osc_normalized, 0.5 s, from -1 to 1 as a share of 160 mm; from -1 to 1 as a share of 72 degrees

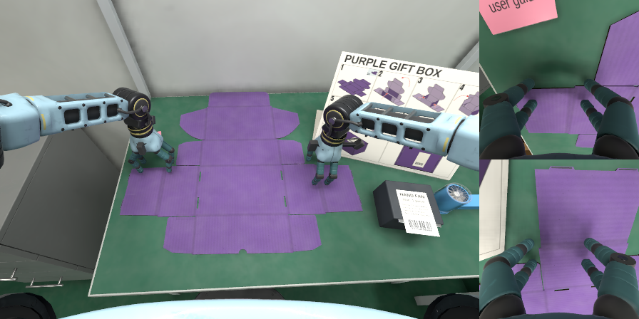R 487 -237 26, -10 0 -100, -100 -2 10, 72, tips 19 -44 131, 19 44 131, -19 44 131, -19 -44 131. L 505 261 22, -18 -1 -98, 2 -100 0, 72, tips 19 44 131, 19 -44 131, -19 -44 131, -19 43 132. Base. Head 0 57. Camera 126 0 642, 54 0 -84, 0 -100 0

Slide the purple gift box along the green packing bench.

[-0.187, 0.086, -0.021, 0.001, -0.001, 0.002, -0.29, 0.000, 0.000, 0.000, 0.000, 0.000, 0.000, 0.000, 0.000, 0.000, 0.000, 0.000, 0.000, -0.193, 0.067, -0.019, 0.000, 0.000, 0.000, -0.29, 0.000, 0.000, 0.000, 0.000, 0.000, 0.000, 0.000, 0.000, 0.000, 0.000, 0.000, 0.000, 0.000, 0.000, 0.000, 0.000, 0.000]
